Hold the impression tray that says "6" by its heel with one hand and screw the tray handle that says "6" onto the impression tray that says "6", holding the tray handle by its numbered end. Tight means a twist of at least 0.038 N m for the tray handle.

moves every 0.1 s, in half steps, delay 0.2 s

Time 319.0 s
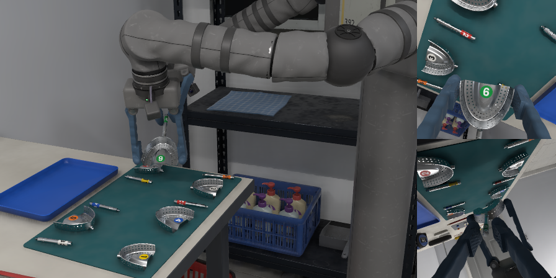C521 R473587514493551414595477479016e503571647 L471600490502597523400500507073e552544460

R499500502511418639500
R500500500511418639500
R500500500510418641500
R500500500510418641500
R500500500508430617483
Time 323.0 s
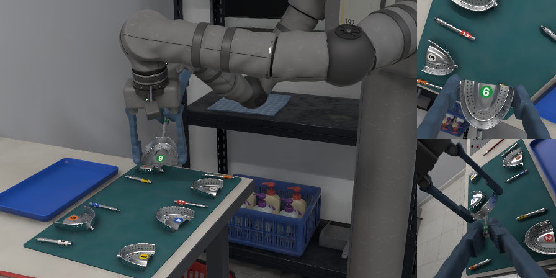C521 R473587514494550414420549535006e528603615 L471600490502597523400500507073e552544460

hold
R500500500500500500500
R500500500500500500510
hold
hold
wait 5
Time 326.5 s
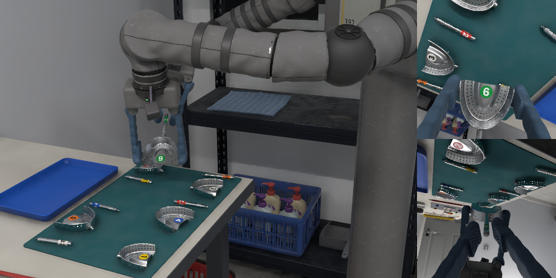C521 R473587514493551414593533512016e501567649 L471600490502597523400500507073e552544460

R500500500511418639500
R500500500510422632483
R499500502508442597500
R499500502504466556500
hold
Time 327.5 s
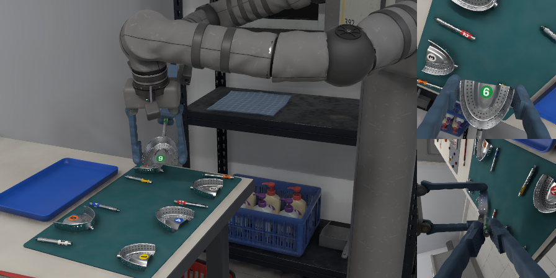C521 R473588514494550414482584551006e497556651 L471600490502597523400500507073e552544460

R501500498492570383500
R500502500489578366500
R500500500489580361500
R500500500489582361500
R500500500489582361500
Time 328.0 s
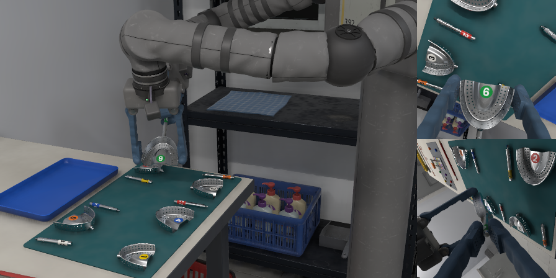C521 R473587514493551414543579544006e498560650 L471600490502597523400500507073e552544460

R500500500489582361500
R500500500489582361500
R500500500489582361500
R498500499490584359500
R500500500490584359500
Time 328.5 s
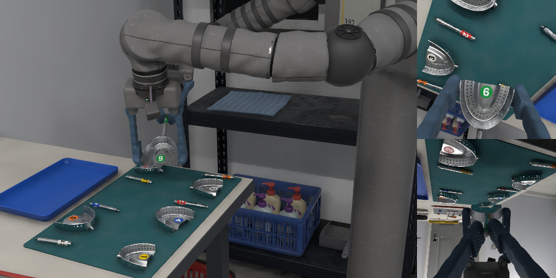C521 R473587514494551414600505496006e502570648 L471600490502597523400500507073e552544460

R500500500490584359500
R500500500489582361500
R500500500489582361500
R500500500489582361500
R500500500490582359500
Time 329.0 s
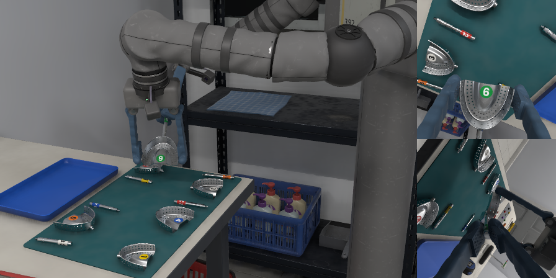C521 R473587514494551414545425452006e507580643 L471600490502597523400500507073e552544460

R500500500490582359500
R500500500490582359500e543556448
R500502500489582361500
R500500500489582361500
R500500500490582359500
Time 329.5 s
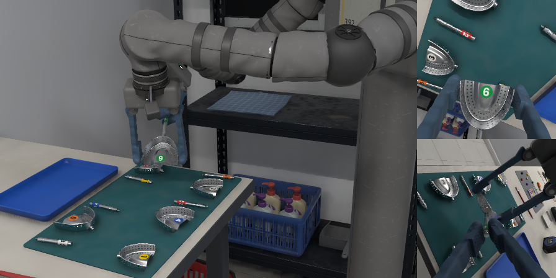C521 R473587514494551414439430463006e514590635 L471600490502597523400500507073e552544460

R500500500490582359500
R500500500490582359500
R500500500490582359500
R500500500491578367500
R500500500493558401500
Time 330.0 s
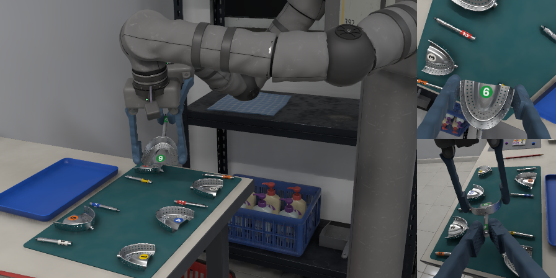C521 R473587514494550414401504510006e523600623 L471600490502597523400500507073e552544460

hold
R500500500
hold
hold
hold
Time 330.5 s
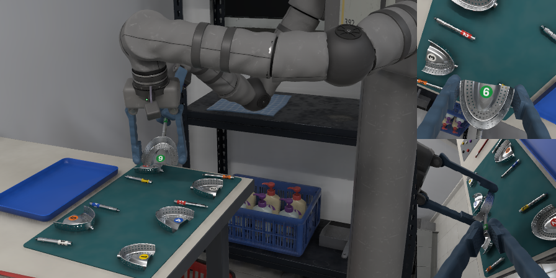C521 R473587514494550414439567544006e529604613 L471600490502597523400500507073e552544460

R500500500500500500510
hold
hold
hold
hold
hold
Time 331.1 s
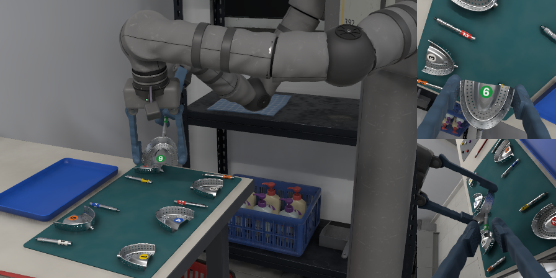C521 R473587514494550414440567544016e529604613 L471600490502597523400500507073e552544460

R500500500501486523500
R500500500505462564500
R500500500507440603500
R500500500508426626500
R500500500510420636500
R500500500511418639500e459462564
R500500500511418639500
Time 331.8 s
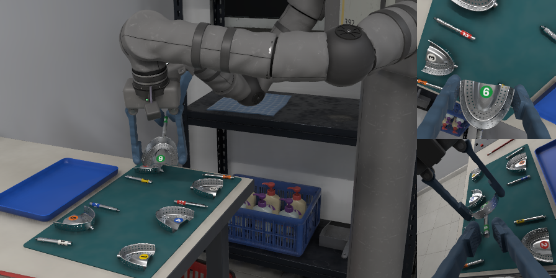C521 R473587513493550414409531525016e525601620 L471600490502597523400500507073e552544460

R502500501509418638500
R501500503509418638500
R499500502508418640500
R499500502510418641500
R500500500510418641500
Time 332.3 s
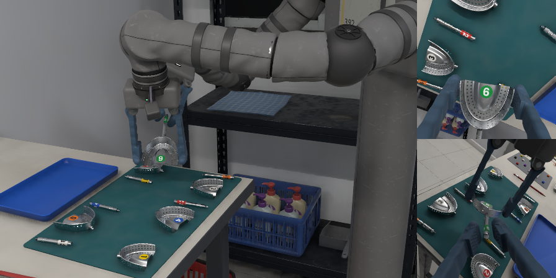C521 R473588513494551414424442471016e516592633 L471600490502597523400500507073e552544460

R500500500511418639500
R500500500511418639500
R499500502511418639500
R501500503510418641500
R499500502510418641500
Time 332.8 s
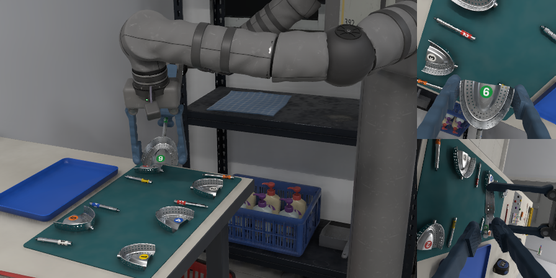C521 R473588513493551414525417449016e509582642 L471600490502597523400500507073e552544460

R500500500511418639500
R500500500511418639500
R500500500511418639500
R499500502511416639500
R500500500511416639500
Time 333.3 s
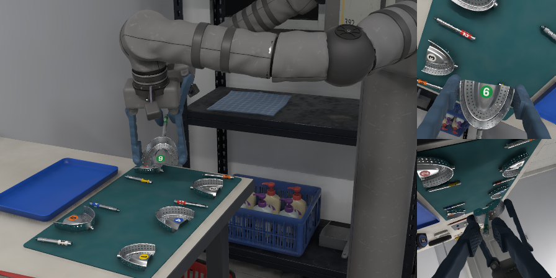C521 R473588513493551414595477478016e503571647 L471600490502597523400500507073e552544460

R499500502511418639500
R502500501511418639500
R502500501510418641500
R500500500510418641500
R500500500508430617483
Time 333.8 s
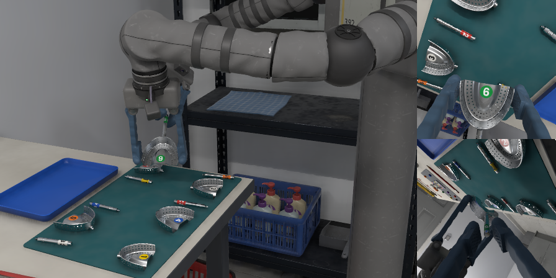C521 R473588514493550414561570537016e499562650 L471600490502597523400500507073e552544460

R499498502506456575500
R499498502504478536500
R500500500
hold
hold
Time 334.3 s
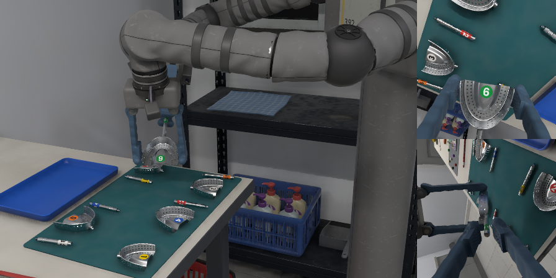C521 R473587514493550414484585550013e497555651 L471600490502597523400500507073e552544460

R500500500499514477500
R501500498495538436500
R501500498493560397500
R501500498490574373500
R500500500489580366500
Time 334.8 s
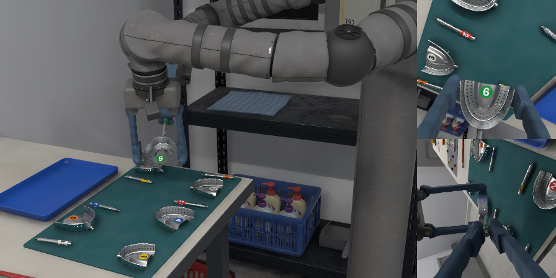C521 R473588514494550414495586551006e497556651 L471600490502597523400500507073e552544460

R500502500489582361500
R500502500489582361500
R500500500489582361500
R498500499489582361500
R498500499489582361500
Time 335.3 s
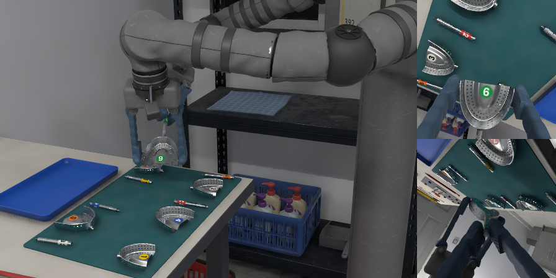C521 R473587514494551414577557528006e500564649 L471600490502597523400500507073e552544460

R498500499490582359500
R500500500490582359500
R500500500490582359500
R501500498489584361500
R501502498489584361500
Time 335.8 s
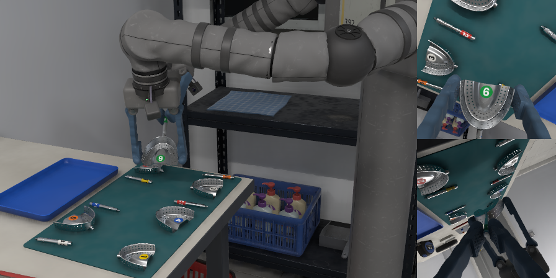C521 R473587514494551414591467474006e504574646 L471600490502597523400500507073e552544460

R500502500489584361500
R500500500490582359500
R500500500490582359500e540558453
R501500498490582359500
R501500498489582361500
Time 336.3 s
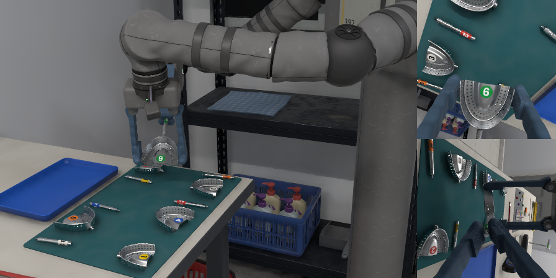C521 R473588514493550414502414449006e511585640 L471600490502597523400500507073e552544460

R500500500489582361500
R500500500489582361500
R500500500490582359500
R500500500490582359500
R500500500490582359500
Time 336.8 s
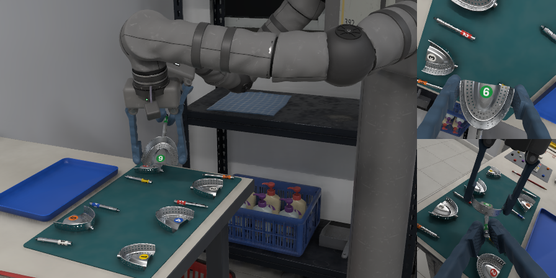C521 R473587514494550414407466487006e519596629 L471600490502597523400500507073e552544460

R500500500490582359500
R500500500492568383500
R500502500494544425500
R500500500497522462500
hold
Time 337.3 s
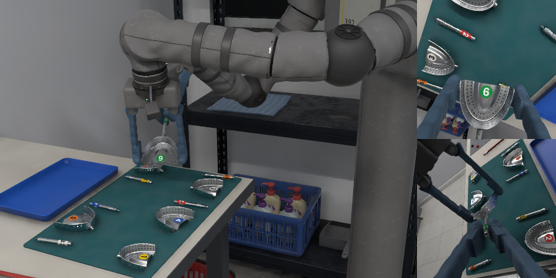C521 R473587514494550414426556538006e527603616 L471600490502597523400500507073e552544460

hold
hold
hold
R500500500499500502510
hold
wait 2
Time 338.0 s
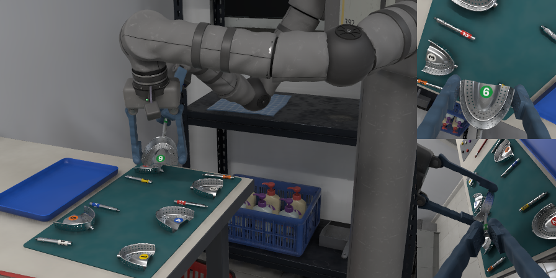C521 R473588514494550414440567544006e529604613 L471600490502597523400500507073e552544460

hold
hold
R500500500501496507500
R500500500504476543500
R500500500507452585500
R500500500508432617500
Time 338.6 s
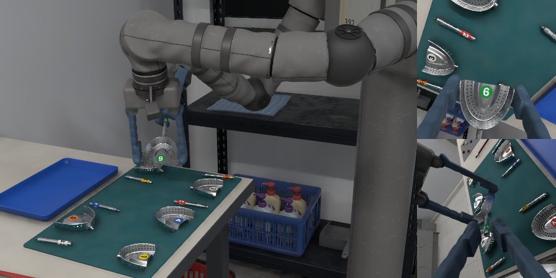C521 R473588514493550414438566543016e529604614 L471600490502597523400500507073e552544460

R500500500510422632500
R500500500510418636500
R500500500511418639500
R500500500511418639500e460458558
R500500500511418639500
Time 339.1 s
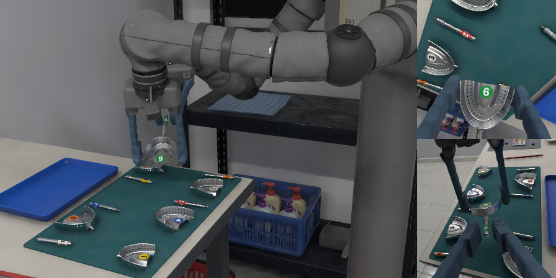C521 R473588513493551414400494504016e522598625 L471600490502597523400500507073e552544460

R500500500511418639500
R499500502510418641500
R499500502508418640500
R501500503508418640500
R502500501511418639500
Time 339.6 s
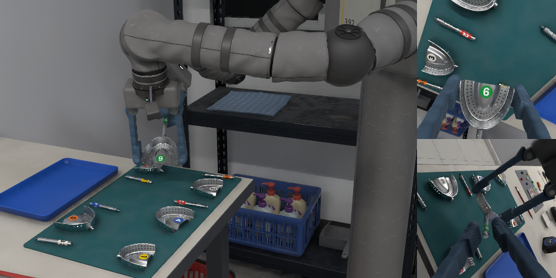C521 R473588513493551414449424459016e513589636 L471600490502597523400500507073e552544460

R500500500511418639500
R500500500511418639500
R499500502511418639500
R499500502510418641500
R499500502510418641500
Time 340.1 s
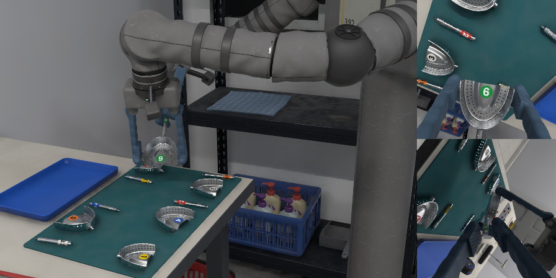C521 R473588513493551414564436457016e507578644 L471600490502597523400500507073e552544460

R500500500511418639500
R500500500511418639500
R500500500511418639500
R499500502511418639500
R499500502511418639500
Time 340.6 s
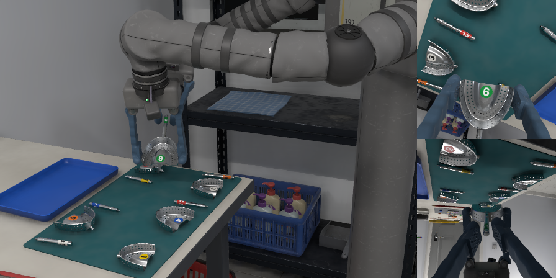C521 R473588513493550414599515501016e501568648 L471600490502597523400500507073e552544460

R500500500510418641500
R502500501510416641500
R502500501511422634484
R500500500508442597500
R500500500505468555500
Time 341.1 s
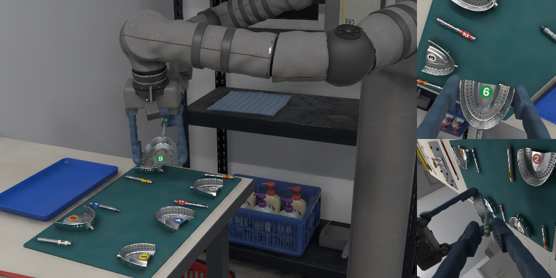C521 R473588513493550414531583546016e498559651 L471600490502597523400500507073e552544460

R500500500502486522500
hold
hold
R500500500499504493500
R500500500497526458500
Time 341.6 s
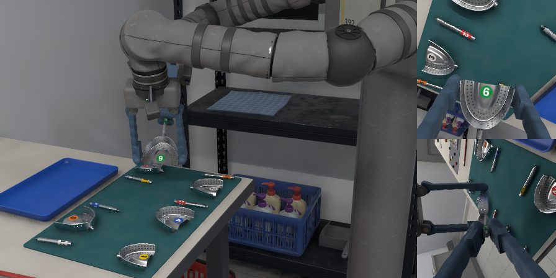C521 R473588513494550414482584550006e496555651 L471600490502597523400500507073e552544460

R500500500495550416500
R500500500492568383500
R500500500490578368500
R500500500489580363500
R500500500489582361500
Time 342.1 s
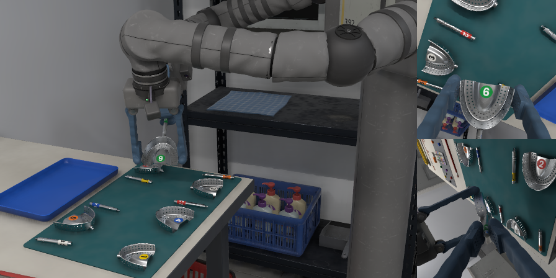C521 R473588513494551414532583546006e497558650 L471600490502597523400500507073e552544460

R500500500489582361500
R500500500490582359500
R500500500489582358500
R500500500489582358500
R500500500489584361500
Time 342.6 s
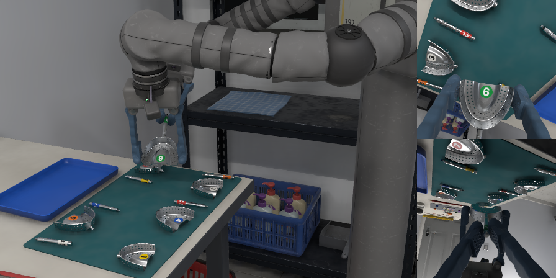C521 R473588513494551414597524507006e501567648 L471600490502597523400500507073e552544460

R500500500489582361500
R500500500489582361500
R500500500490582359500
R500500500490582359500
R500500500490582359500
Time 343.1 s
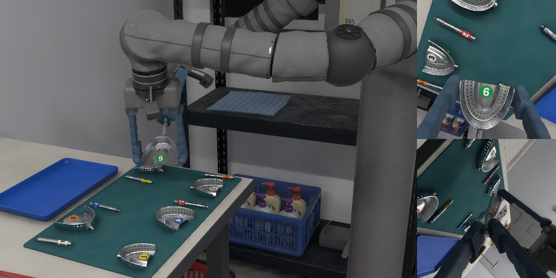C521 R473588513494550414555429455006e506577645 L471600490502597523400500507073e552544460

R500500500490582359500
R500500500490582359500
R500500500490582359500e541556447
R500500500489582361500
R500500500489582361500
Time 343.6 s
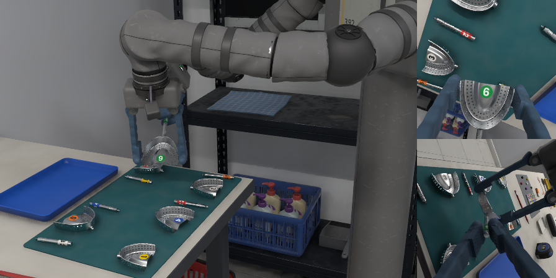C521 R473588513494550414448424460006e513588637 L471600490502597523400500507073e552544460

R500500500489582361500
R500500500490582359500
R500500500490582359500
R500500500490582359500
R500500500491578367500
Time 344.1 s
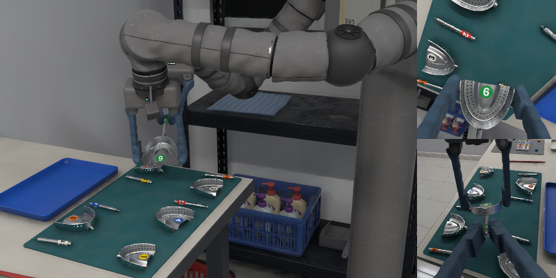C521 R473588513493550414401504510006e521598626 L471600490502597523400500507073e552544460

R500500500493556401500
R500500500496532444500
hold
hold
hold
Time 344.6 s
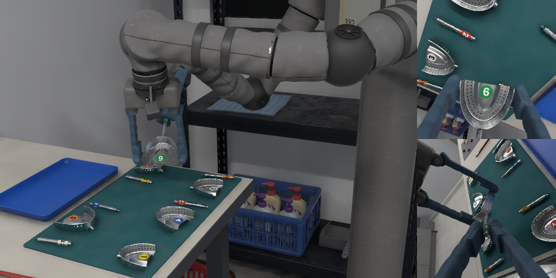C521 R473588513494550414439566543006e528603614 L471600490502597523400500507073e552544460

hold
R500500500500500500510
hold
hold
hold
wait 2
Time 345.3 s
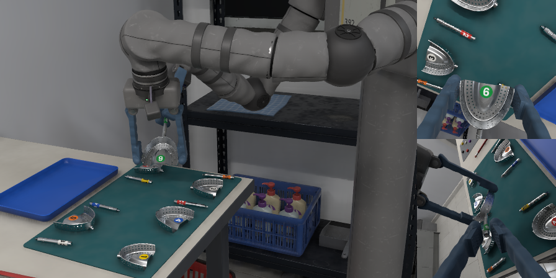C521 R473588513494550414440567544016e529603613 L471600490502597523400500507073e552544460

R500500500501486523500
R500500500504462565500
R500500500509440604500
R499500502510426627500
R500500500510422636500
R501500503509418638500
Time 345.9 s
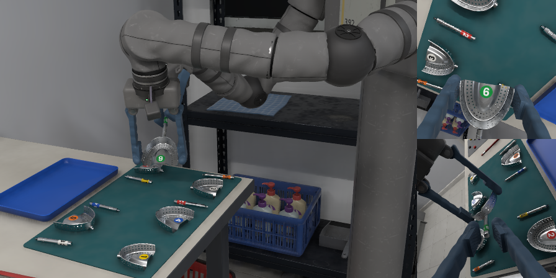C521 R473588513494550414419548534016e526602618 L471600490502597523400500507073e552544460

R502500501509418638500
R499500502511418639500
R500500500511418639500e463456553
R500500500510418641500
R500500500508418640500
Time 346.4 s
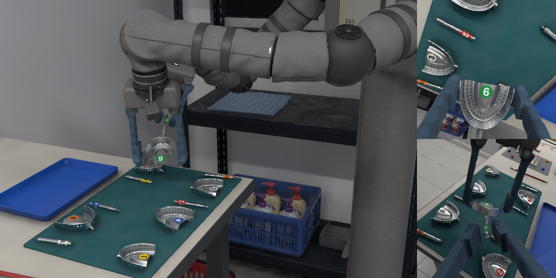C521 R473588513493551414407466487016e517594631 L471600490502597523400500507073e552544460

R502500501511418639500
R499498502511418639500
R499498502511418639500
R499500502511418639500
R499500502510418641500
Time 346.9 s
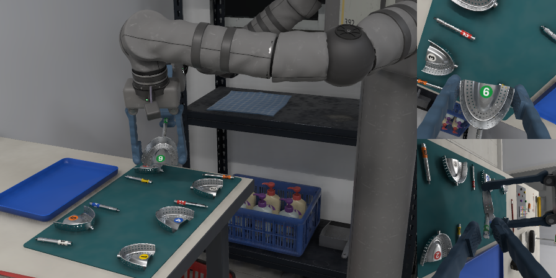C521 R473588513493551414503414449016e510584640 L471600490502597523400500507073e552544460

R500500500510416641500
R500500500511416639500
R500500500511418639500
R500500500511418639500
R501500503510418641500
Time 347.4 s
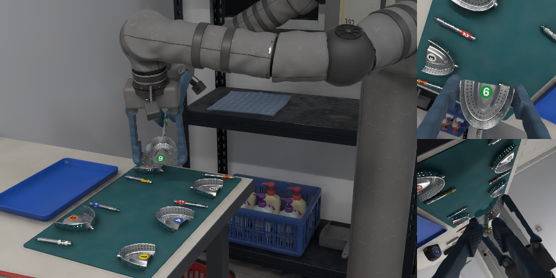C521 R473588513493551414591468474016e504573646 L471600490502597523400500507073e552544460

R500500500511418639500
R499500502511418639500
R500500500511418639500
R499500502511418639500
R502500501511418639500
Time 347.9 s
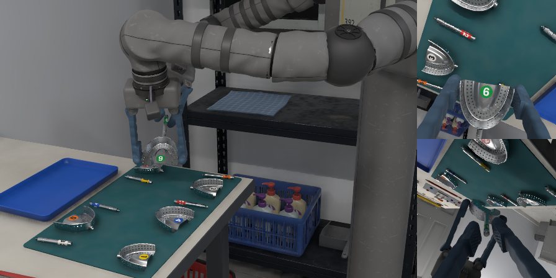C521 R473588513493550414577558528016e499563649 L471600490502597523400500507073e552544460

R500500500508430617483
R500500500506454575500
R500500500503478538500
hold
hold
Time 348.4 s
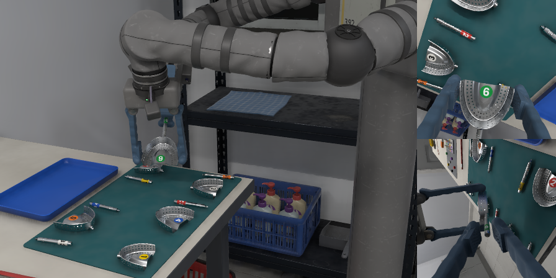C521 R473588513493550414489586551016e496555651 L471600490502597523400500507073e552544460

hold
R500500500499514477500
R500500500496536435500
R500502500493560397500
R500500500490574373500
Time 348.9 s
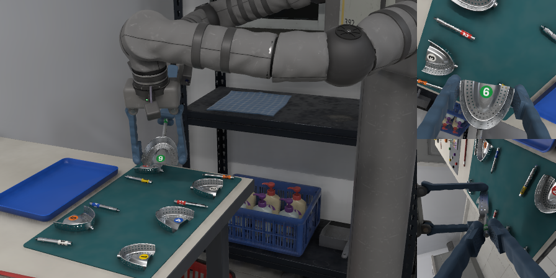C521 R473588513493550414482584550006e496555651 L471600490502597523400500507073e552544460

R500500500490580364500
R500500500489582361500
R500500500489582361500
R500500500489582361500
R500500500489582361500
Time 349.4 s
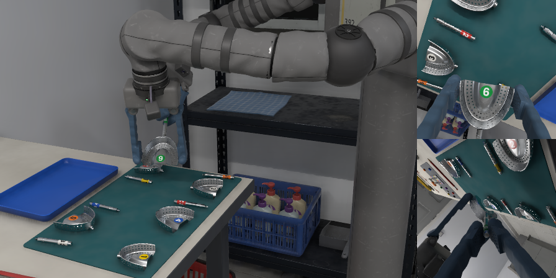C521 R473588513494551414570564532006e499562650 L471600490502597523400500507073e552544460

R500500500489582361500
R500500500489582361500
R498500499490582359500
R498500499490582359500
R500500500490582359500
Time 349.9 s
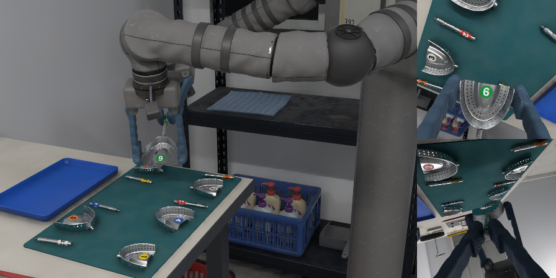C521 R473588513494551414598485484006e503572647 L471600490502597523400500507073e552544460

R500500500489584361500
R500500500489584361500
R500500500490582359500
R500500500490582359500
R500500500490582359500
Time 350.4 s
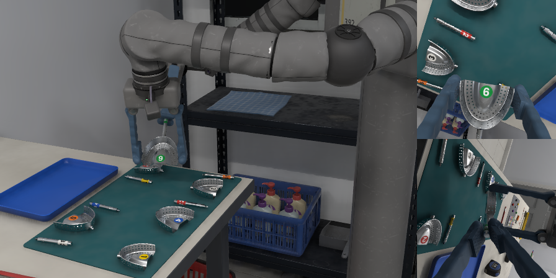C521 R473588513494550414524417450006e509582641 L471600490502597523400500507073e552544460

R500500500489582361500
R500500500489582361500e546554443
R500500500489582361500
R500500500490582359500
R500500500490582359500
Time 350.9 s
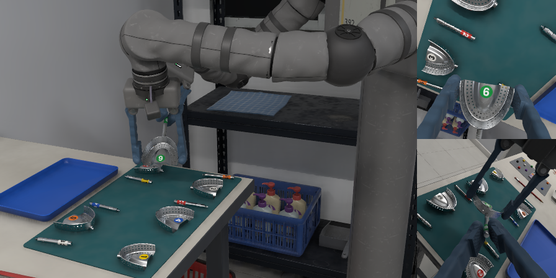C521 R473588513494550414417450477006e516593633 L471600490502597523400500507073e552544460

R500500500490582359500
R500500500490582359500
R500500500492568383500
R500502500495544423500
hold
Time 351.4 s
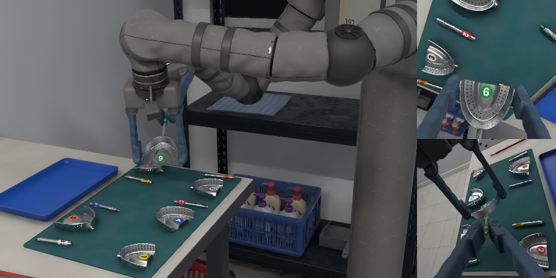C521 R473588513494550414414541530006e525601619 L471600490502597523400500507073e552544460

R500500500
hold
hold
R500500500500500500510
hold
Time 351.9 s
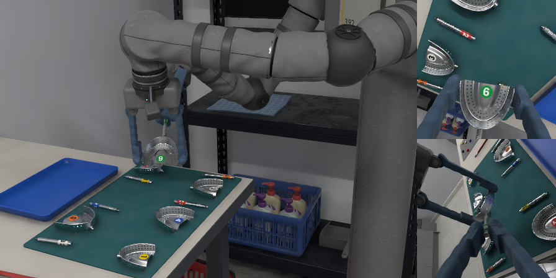C521 R473588513494550414440567544006e528603614 L471600490502597523400500507073e552544460

hold
hold
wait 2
R500500500501496507500
R500500500503476542500
R500498500505454582500
